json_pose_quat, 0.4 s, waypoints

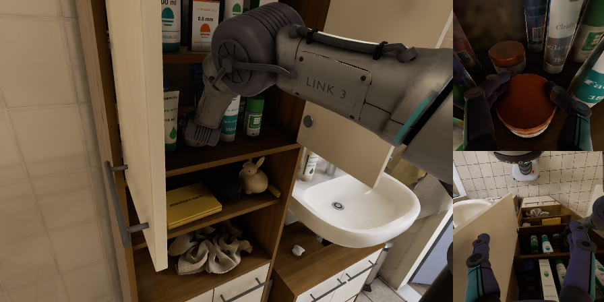R 221 13 1665, 1 1 -100, 0 100 1, 83, tips 0 -50 96, 8 49 97, -8 49 97. L 547 179 1296, 87 -34 -35, -41 -91 -12, 39, tips 0 23 95, 8 -25 97, -8 -30 97. Camera -16 444 1567, 74 -47 -49, -49 -87 9
{"right": {"position": [0.221, 0.013, 1.665], "rotation": [0.004, 0.001, 1.000, 0.003], "gripper": 0.083, "thumb": [0.000, -0.050, 0.096], "index": [0.008, 0.049, 0.097], "middle": [-0.008, 0.049, 0.097]}, "left": {"position": [0.547, 0.179, 1.296], "rotation": [0.070, 0.794, -0.206, 0.567], "gripper": 0.039, "thumb": [0.000, 0.023, 0.095], "index": [0.008, -0.025, 0.097], "middle": [-0.008, -0.030, 0.097]}}

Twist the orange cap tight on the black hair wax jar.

{"right": {"position": [0.225, 0.014, 1.664], "rotation": [0.003, 0.001, 1.000, 0.003]}, "left": {"position": [0.546, 0.179, 1.280], "rotation": [0.112, 0.789, -0.256, 0.547], "gripper": 0.042, "thumb": [0.000, 0.031, 0.096], "index": [0.008, -0.025, 0.096], "middle": [-0.008, -0.019, 0.098]}}
